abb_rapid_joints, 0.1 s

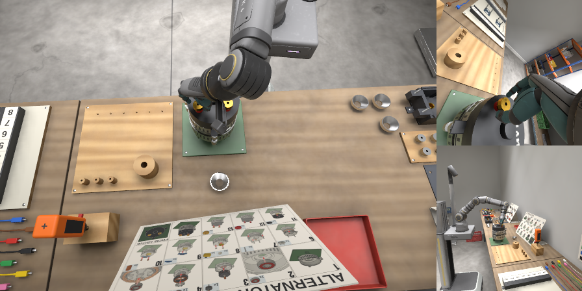R joints 16 39 12 66 -41 93 107, 503 -171 191, -12 4 -99, -36 -93 1, 21, tips 12 16 104, 13 63 106, 6 36 62. Torso joints 569. Base. Camera 781 -99 674, -35 -2 -94, -9 100 1
MoveAbsJ [15.9,39.0,11.7,66.4,-41.2,93.4,107.4], vmax, fine, tool0;
g_MoveTo 20.8;
Set_thumb [12.3,16.0,104.0];
Set_index [12.6,62.8,105.7];
Set_middle [5.5,36.1,61.7];
Set_torso [569.0];
Set_base [0.0,0.0,0.0];

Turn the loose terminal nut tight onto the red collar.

MoveAbsJ [16.4,38.5,12.6,67.5,-43.3,91.5,98.8], vmax, fine, tool0;
g_MoveTo 21.0;
Set_thumb [12.5,16.3,104.0];
Set_index [12.7,62.7,105.7];
Set_middle [5.5,36.1,61.9];
Set_base [-0.2,0.0,0.0];
